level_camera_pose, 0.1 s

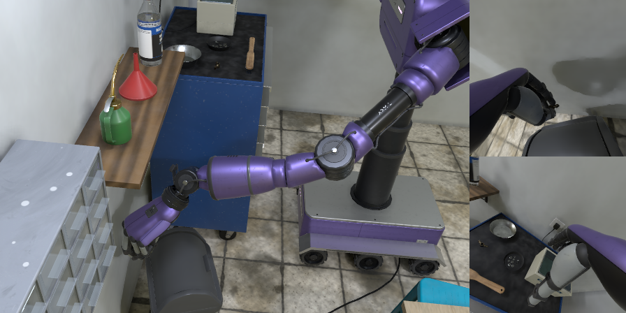R 46 632 1953, 0 100 0, -100 0 7, 168, tips 26 -19 216, 37 182 218, 7 183 219, -22 184 213, -49 181 180. L -239 1300 1070, -5 100 -2, 87 5 48, 6, tips 26 -64 218, 41 -97 219, 11 -94 219, -17 -75 98, -39 -73 89. Camera 1858, 4 63 78, 100 -6 0
R511658738500600500400500507168t500500500i500500500m500500500r500500500l500500500 L440825517495600498587505548006t500500500i500500500m500500500r500500500l500500500

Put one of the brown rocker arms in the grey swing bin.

L441832518495600498587505548000t502490498i499506498m500504498r500500499l501501500
